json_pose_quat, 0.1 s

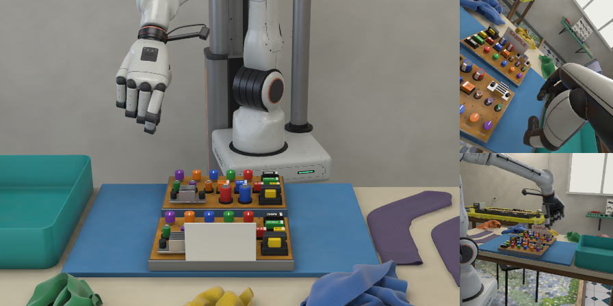R 437 -330 180, -1 -12 -99, 98 -21 2, 23, tips 23 35 155, 24 98 157, 9 62 105, -14 57 94, -30 55 84. Base. Camera 1850 -422 684, -91 17 -37, 19 98 -1
{"arm": {"position": [0.437, -0.330, 0.180], "rotation": [0.043, 0.778, 0.626, -0.039], "gripper": 0.023, "thumb": [0.023, 0.035, 0.155], "index": [0.024, 0.098, 0.157], "middle": [0.009, 0.062, 0.105], "ring": [-0.014, 0.057, 0.094], "little": [-0.030, 0.055, 0.084]}, "base": [0.000, 0.000, 0.000]}

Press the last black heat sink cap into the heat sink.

{"arm": {"position": [0.404, -0.343, 0.178], "rotation": [0.008, 0.777, 0.629, -0.009], "thumb": [0.023, 0.036, 0.155], "index": [0.024, 0.097, 0.157], "middle": [0.008, 0.062, 0.105]}}
